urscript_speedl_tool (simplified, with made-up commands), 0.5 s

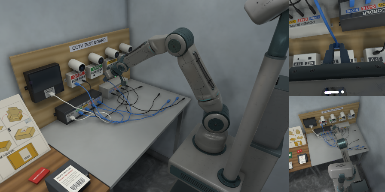R -221 525 1093, -56 66 50, -66 1 -75, 14. Base. Camera 717, 1 51 86, 100 -3 0

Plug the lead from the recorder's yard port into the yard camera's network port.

speedl(in_tool([-0.062, 0.040, 0.039, -0.14, -0.08, -0.12]), a=5)
rq_move(255)
set_base([0.000, 0.000, 0.000])
